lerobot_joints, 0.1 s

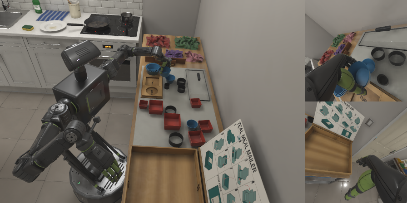R joints 92 72 -48 106 -98 101 -150, 434 -372 309, 0 0 -100, 100 0 0, 96, tips 15 -12 123, 21 106 124, 4 106 125, -13 107 122, -28 104 102. L joints 121 108 -103 116 51 -102 76, 290 604 144, 1 0 -100, -22 -98 0, 90, tips 15 5 125, 21 -100 126, 4 -98 126, -12 -95 122, -28 -95 107. Torso joints 411. Base. Camera 770 -729 1140, -28 67 -69, 90 43 5
{"right_j1.pos": 92.3, "right_j2.pos": 71.7, "right_j3.pos": -48.5, "right_j4.pos": 106.5, "right_j5.pos": -97.6, "right_j6.pos": 100.7, "right_j7.pos": -149.7, "right_grip.pos": 100, "right_thumb_x.pos": 14.9, "right_thumb_y.pos": -12.0, "right_thumb_z.pos": 123.1, "right_index_x.pos": 21.1, "right_index_y.pos": 105.6, "right_index_z.pos": 124.2, "right_middle_x.pos": 3.9, "right_middle_y.pos": 106.3, "right_middle_z.pos": 125.3, "right_ring_x.pos": -12.6, "right_ring_y.pos": 106.7, "right_ring_z.pos": 121.6, "right_little_x.pos": -28.2, "right_little_y.pos": 104.3, "right_little_z.pos": 102.2, "left_j1.pos": 120.8, "left_j2.pos": 108.2, "left_j3.pos": -102.7, "left_j4.pos": 115.9, "left_j5.pos": 50.8, "left_j6.pos": -102.2, "left_j7.pos": 75.7, "left_grip.pos": 94, "left_thumb_x.pos": 15.3, "left_thumb_y.pos": 5.5, "left_thumb_z.pos": 124.8, "left_index_x.pos": 20.7, "left_index_y.pos": -100.3, "left_index_z.pos": 125.9, "left_middle_x.pos": 3.9, "left_middle_y.pos": -98.5, "left_middle_z.pos": 125.5, "left_ring_x.pos": -12.2, "left_ring_y.pos": -95.1, "left_ring_z.pos": 122.0, "left_little_x.pos": -28.0, "left_little_y.pos": -95.2, "left_little_z.pos": 107.0, "t1.pos": 410.9, "forward.pos": 0.0, "left.pos": 0.0, "turn_left.pos": 0.0}

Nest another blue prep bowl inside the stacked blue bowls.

{"right_j1.pos": 92.3, "right_j2.pos": 71.8, "right_j3.pos": -48.5, "right_j4.pos": 106.6, "right_j5.pos": -97.6, "right_j6.pos": 100.6, "right_j7.pos": -149.7, "right_grip.pos": 100, "right_thumb_x.pos": 14.9, "right_thumb_y.pos": -12.0, "right_thumb_z.pos": 123.1, "right_index_x.pos": 21.1, "right_index_y.pos": 105.6, "right_index_z.pos": 124.2, "right_middle_x.pos": 3.9, "right_middle_y.pos": 106.3, "right_middle_z.pos": 125.3, "right_ring_x.pos": -12.6, "right_ring_y.pos": 106.7, "right_ring_z.pos": 121.6, "right_little_x.pos": -28.2, "right_little_y.pos": 104.3, "right_little_z.pos": 102.2, "left_j1.pos": 121.0, "left_j2.pos": 115.8, "left_j3.pos": -98.9, "left_j4.pos": 116.1, "left_j5.pos": 49.0, "left_j6.pos": -102.2, "left_j7.pos": 69.1, "left_grip.pos": 78, "left_thumb_x.pos": 14.8, "left_thumb_y.pos": -6.8, "left_thumb_z.pos": 126.8, "left_index_x.pos": 20.9, "left_index_y.pos": -96.0, "left_index_z.pos": 126.9, "left_middle_x.pos": 3.7, "left_middle_y.pos": -92.6, "left_middle_z.pos": 125.6, "left_ring_x.pos": -11.8, "left_ring_y.pos": -93.3, "left_ring_z.pos": 122.2, "left_little_x.pos": -28.2, "left_little_y.pos": -96.9, "left_little_z.pos": 106.4, "t1.pos": 411.3, "forward.pos": -0.2, "left.pos": 0.2, "turn_left.pos": 0.0}
